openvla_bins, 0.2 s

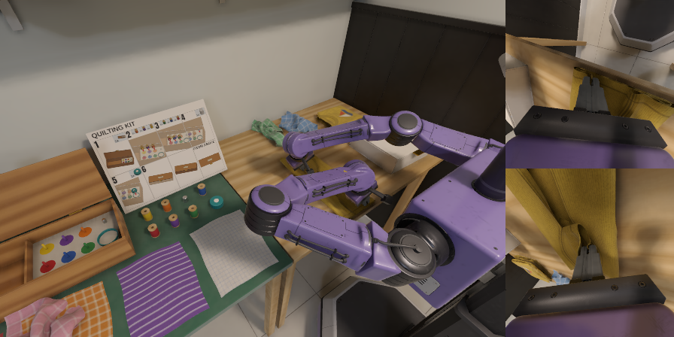R 205 -9 1025, 28 35 89, -80 60 1, 2. L 398 115 896, 44 45 78, -72 70 0, 4. Base. Camera 717, -2 -74 -67

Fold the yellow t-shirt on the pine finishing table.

128 128 128 128 128 128 8 127 128 128 128 128 128 10 128 128 128
